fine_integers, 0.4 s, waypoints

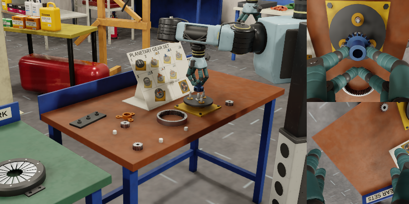R 565 -79 363, 0 0 -100, 0 100 0, 112, tips 19 -66 131, 19 66 131, -19 66 131, -19 -66 131. L 437 248 138, 0 -1 -100, -86 -51 0, 20, tips 19 18 131, 19 -18 131, -19 -6 127, -19 6 127. Base. Camera -1178 924 723, 89 -25 -37, -27 -96 1
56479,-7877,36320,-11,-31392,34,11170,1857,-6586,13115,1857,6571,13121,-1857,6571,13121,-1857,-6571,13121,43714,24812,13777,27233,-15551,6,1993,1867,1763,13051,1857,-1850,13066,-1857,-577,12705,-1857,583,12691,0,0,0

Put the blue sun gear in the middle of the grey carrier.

56452,-7881,36328,-10,-31403,9,11170,1857,-6583,13117,1857,6567,13123,-1857,6567,13123,-1857,-6567,13123,43760,24694,13326,27229,-15528,54,494,1867,313,12443,1857,435,12074,-1857,359,12204,-1857,-271,12192,-1,-4,-3
